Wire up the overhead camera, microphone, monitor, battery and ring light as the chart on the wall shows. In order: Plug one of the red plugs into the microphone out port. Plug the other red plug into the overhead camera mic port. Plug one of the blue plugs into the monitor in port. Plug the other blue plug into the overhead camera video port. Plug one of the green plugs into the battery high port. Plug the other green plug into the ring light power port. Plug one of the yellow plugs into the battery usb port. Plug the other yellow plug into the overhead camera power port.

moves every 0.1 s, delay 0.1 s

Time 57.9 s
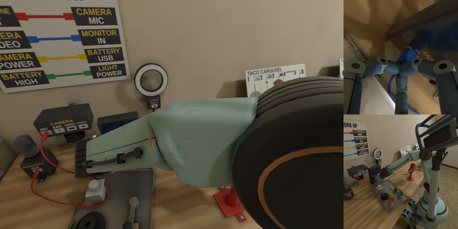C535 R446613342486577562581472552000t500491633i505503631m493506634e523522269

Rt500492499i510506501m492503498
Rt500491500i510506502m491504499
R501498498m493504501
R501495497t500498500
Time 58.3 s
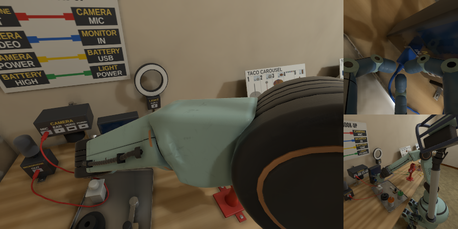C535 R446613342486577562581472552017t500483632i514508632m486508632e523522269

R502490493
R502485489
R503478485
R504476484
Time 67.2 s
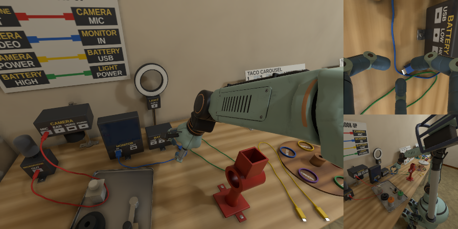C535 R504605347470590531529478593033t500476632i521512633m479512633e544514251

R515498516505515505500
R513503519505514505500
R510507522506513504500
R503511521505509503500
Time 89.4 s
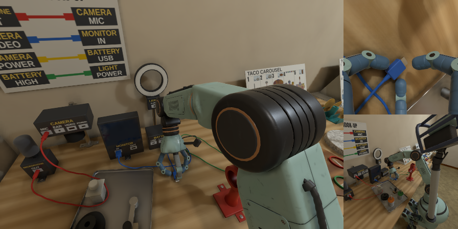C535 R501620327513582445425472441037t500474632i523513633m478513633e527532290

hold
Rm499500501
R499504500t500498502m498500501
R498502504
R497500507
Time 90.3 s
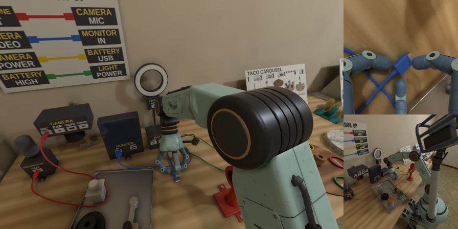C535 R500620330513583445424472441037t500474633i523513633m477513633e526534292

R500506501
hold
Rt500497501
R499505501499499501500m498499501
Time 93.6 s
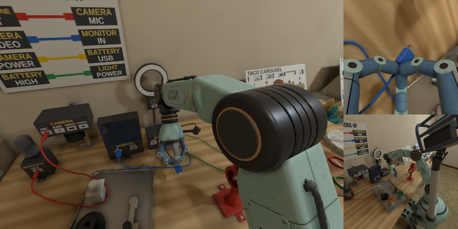C535 R500609331513583445425472440002t500488632i506502630m493505632e527532290

R491476500504507498500
R481475498507511497500
R471478496509514496500
R464479494510517496500
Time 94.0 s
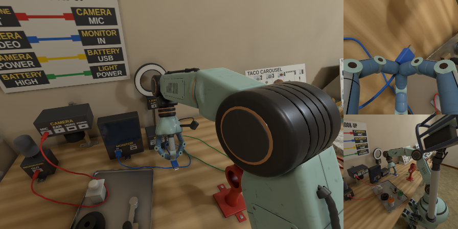C535 R496601330510586449419478446002t500488632i506502630m493505632e527530286

R461478492511519496500
R458476489511521498500m505496496
R457474488511523500500t500504498i496499498m506495496
R458473486510525500500t500505497i495498497m507495494
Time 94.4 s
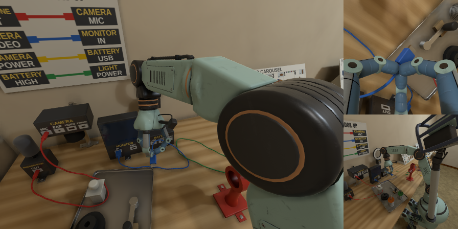C535 R479592327503592462406490468002t500488632i506502630m493505632e526526280

R460473485509526501500t500506496i494498496m508494493
R463475486507528501500t500507496i493497495m509493492
R467478487506529501500t500507495i492497494m510493491
R470481489506529501500t500508495i492496494
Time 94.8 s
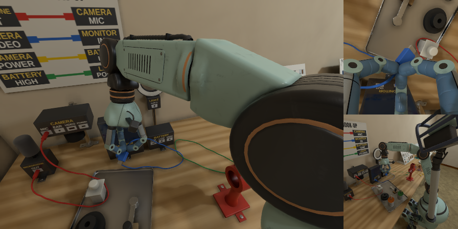C535 R459579321490597478401492511002t500488632i505502630m493505632e526523273

R474484491505529501500m511493492
R477487494505530501500i493497495m510493493
R480490497505531500500t500507496i493498496m509494494
R482493500505531500500t500508495i492497495m510493493
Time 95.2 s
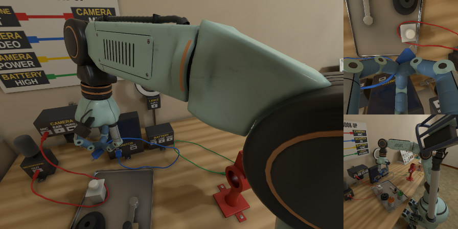C535 R448573318483598493415489552001t500488633i505501630m493505632e526521269

R484496503505531501500t500509494i491496494m511492491
R486498505506530502500
R486498505506530502500t500508495i492497495m510493493
R486498505506531503500t500507495i493498495m509494493
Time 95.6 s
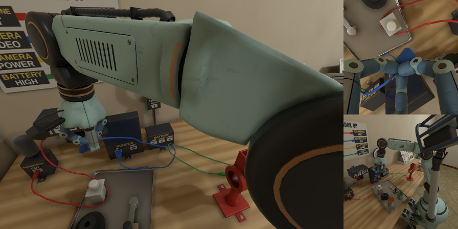C535 R442571320482598507442484580001t500489633i505501631m493505633e525521268

R486499504506530504500t500508494i492497494m510493492
R487499502507529505500t500508495i493497495m509493493
R487499501507529506500t500508494i492497494m510493492
R487499501507528507500t500509493i491496493m511492491
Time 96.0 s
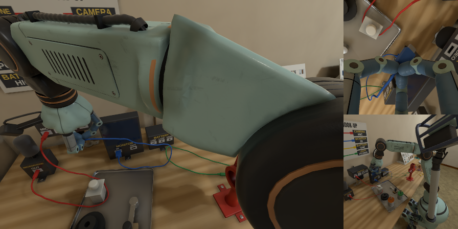C535 R435570322484595526489472595001t500489633i505501631m494506633e521522267

R487500500508527508500i490496493
R488500498508526509500
R488499497508526510500
R488499497508524511500
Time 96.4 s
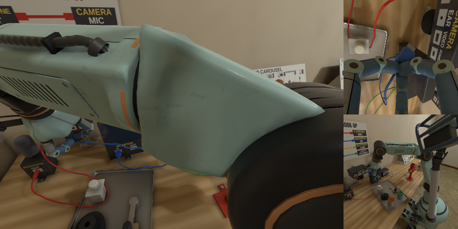C535 R430570323487590541526464589001t500489633i505501631m494506633e519522266

R488500496508522511500
R488500496508520512500
R488499498508518512500
R487500501506516512500
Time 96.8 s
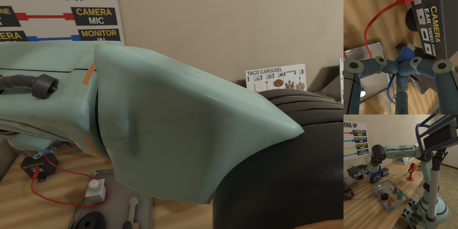C535 R425569322488583555560462570001t500489633i505501631m494506633e516523264

R487503506505513512500
R490506514503508509500
R494508519501504504500t500508494i492497494m509492492
R497507513500501502500t500507495i493498495m508493493
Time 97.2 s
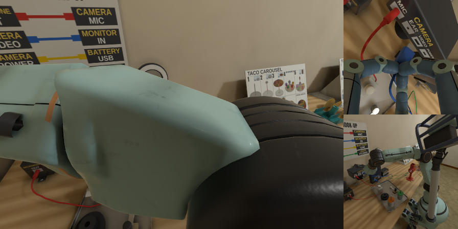C535 R420570325487576563578468554001t500489633i505501631m494506633e512524264

hold
R501499500
hold
hold
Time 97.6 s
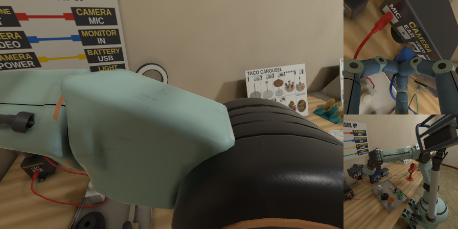C535 R419572328486576564579470553001t500489633i505501631m494506633e511525265

hold
hold
R501500500500503502500
R501501500501507503500
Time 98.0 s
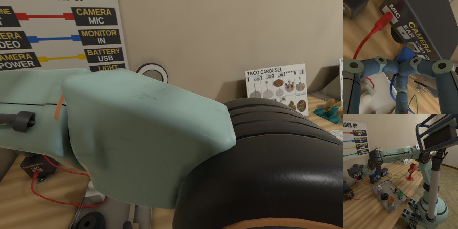C535 R419572328486576564580471552001t500489633i505501631m494506633e511525265

R501501500501508504500
R501501500501507504500
hold
hold
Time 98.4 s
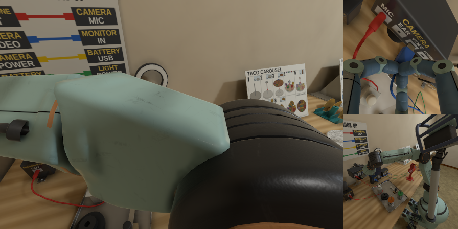C535 R420572328489574566586474544001t500489633i505501631m494506633e511525265

R500500500500501500500
hold
hold
R500503503
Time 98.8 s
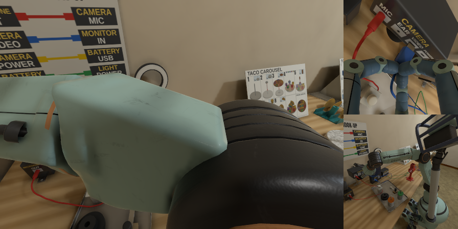C535 R420572328489574566587474543001t500489633i505501631m494506633e510525265

R501506505
R502507506
R502505506
R501505506
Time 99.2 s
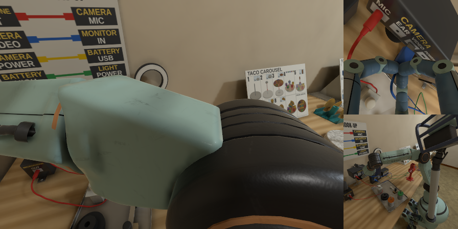C535 R420575330489574566587474543001t500489633i505501631m494506633e510526265

R501505505
R499502506
R497498507t500508495i492497495m509492492
R496497509t500509494i491497494m511491491
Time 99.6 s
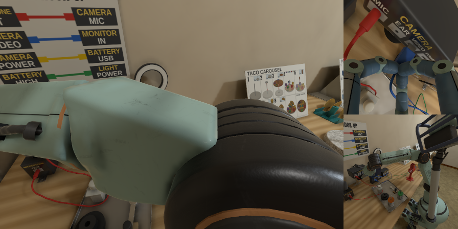C535 R420576332489574566587474543001t500489633i505501631m494506633e510526266

R496498511
R497500512t500510494
R498501511
R499502507
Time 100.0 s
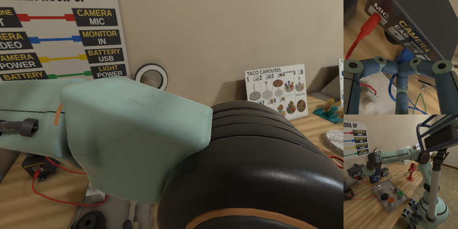C535 R420575332489575566586474543001t500489632i505501630m493506633e509527267

R500502504
R500502504
Rm511491490
hold
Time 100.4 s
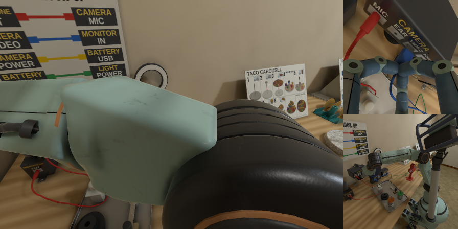C535 R420575332489574566586474543001t500489632i505501631m494507633e510526266

hold
R501501500
R501499496
R499496495500500500500t500508495i492497495m509491492
R497494495t500506496i494498496m507492493
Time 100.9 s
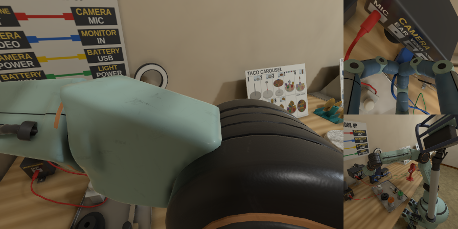C535 R420574330489574566587474543001t500489633i505501631m494507633e510526265

hold
R499499499
Rm508491493
hold
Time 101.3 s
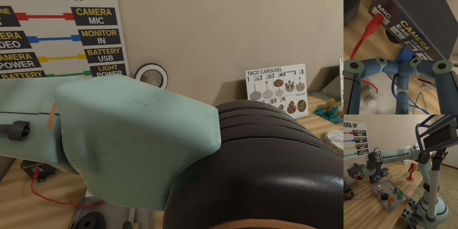C535 R420573329489574566587474543001t500489633i505501631m494507633e510526265

hold
R502501502
R504503505
R504504506
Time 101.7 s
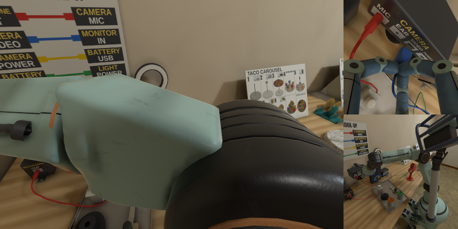C535 R420573330489574566587474543000t500489633i505501631m494507633e510526265

R502505506
R502506505
R501506505
R499502506t500508495i492497495m509492492
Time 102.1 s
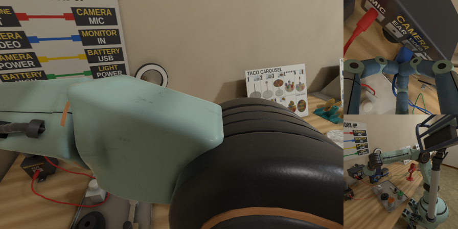C535 R421576332489574566586474543000t500489633i505501631m494507634e511526266

R496499508i491497494m510491491
R495498509t500509495i490496493m511490490
R495499510
hold
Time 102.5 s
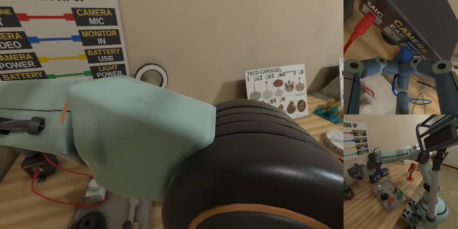C535 R420575334489574566586474543000t500490632i505501631m494507634e510526267

hold
R500501503
R501501500
R501501500
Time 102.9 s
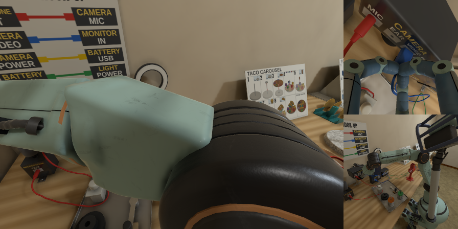C535 R420575334489574566586474543000t500489633i505501631m494507634e510527266

Rt500509494
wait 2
R500500500t500505497i495498496m506495495
Rt500500501i499500500m501500500
Rt500498500i502501500m498501500
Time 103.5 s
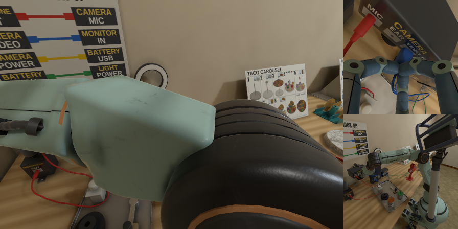C535 R420575333489574566587474543000t500489633i505501631m494507634e510526266

Rt500490499i510507500m490504499
R500498499t500493499i510507500
R500496496i508506501m493501499
R501490492
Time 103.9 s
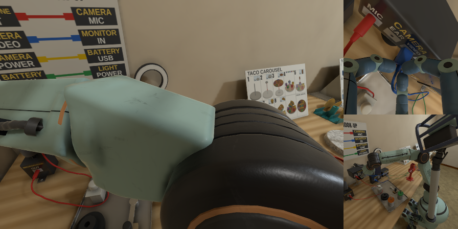C535 R420574333489574566587474543018t500482632i513507632m486510633e510526266

R502485488
R503479484
R503477483
R502485489
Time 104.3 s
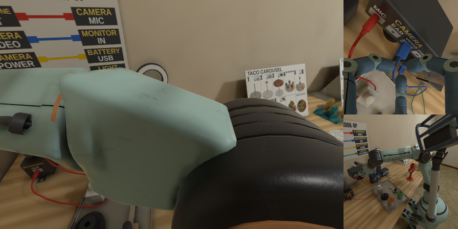C535 R421567327489574566587474543020t500482632i515509632m485509633e512524264

R501495496
hold
hold
R503500498499496494500
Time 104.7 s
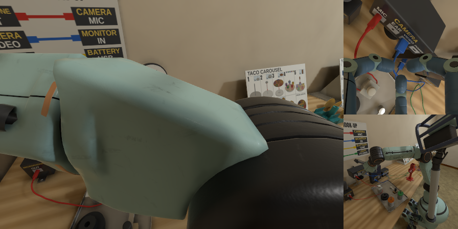C535 R422565325489574566587474543020t500482632i515509632m485509633e512524263

R507501496498491487500
R511501498497487485500
R513502502497485485500
R516502504496482484500
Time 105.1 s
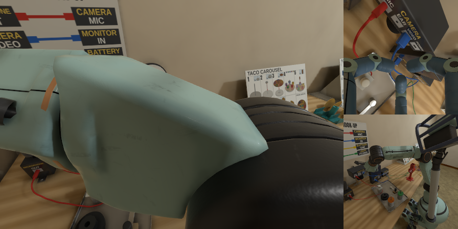C535 R425565324493578562573462556020t500482632i516509632m485509633e514524264

R517501504495480484500
R518501504495478483500
R519501504495476483500
R519502503495475483500
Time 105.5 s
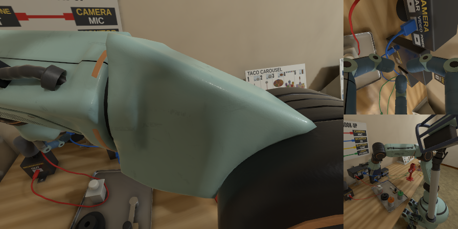C535 R432566326494583556546452575020t500482632i516509632m485509633e517522264

R520502503494474483500
R520503503494473483500
R520505503494472484500
R520506502494472485500
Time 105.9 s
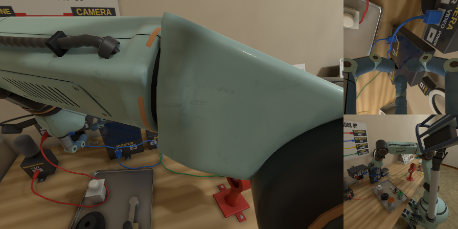C535 R440567327496588547501453588020t500482632i516509632m485509633e523521265

R520507502494472485500
R520508502494472485500
R520510501493471485500
R521512501493471486500
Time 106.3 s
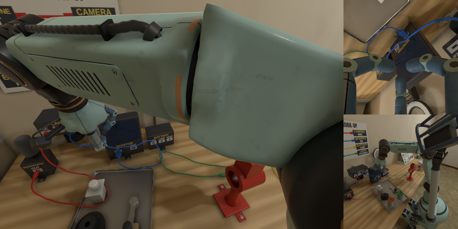C535 R450571327498593536449468580020t500482632i515509632m485509633e528519265

R522512501493471487500
R522513500492471487500
R522515499491472487500
R523516499490472488500
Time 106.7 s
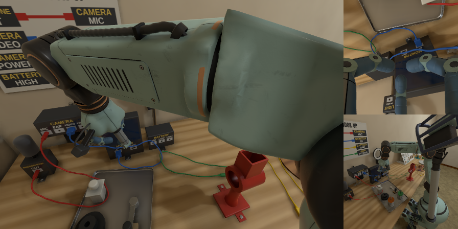C535 R460577327504597525415490552020t500482632i515509632m484509633e531519265

R523515500490471489500
R524515501490471490500
R525515501491471490500
R526515501491471490500
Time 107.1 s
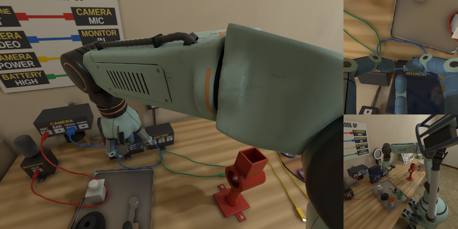C535 R469583327510598515402507517020t500482632i515509632m484509633e533518265

R526514502490471490500
R528514503489471491500
R529514503489471491500
R530513503490471491500
